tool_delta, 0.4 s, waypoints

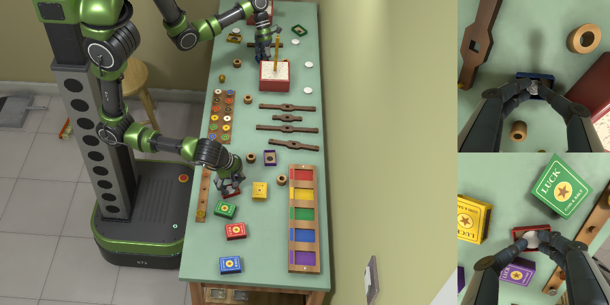R -1 1468 1045, 0 100 0, -93 0 -36, 15, tips 0 -18 145, 12 14 147, -12 14 147. L 145 1469 1739, 0 100 0, 41 -1 -91, 10, tips 0 15 145, 12 -12 147, -12 -12 147. Base. Camera 2259, 0 77 63, 100 0 0

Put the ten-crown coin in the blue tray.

R500500492501500500507t500498501i500506499m500505500 L500500491501500500506t500503501i500496499m500496501 B500500500
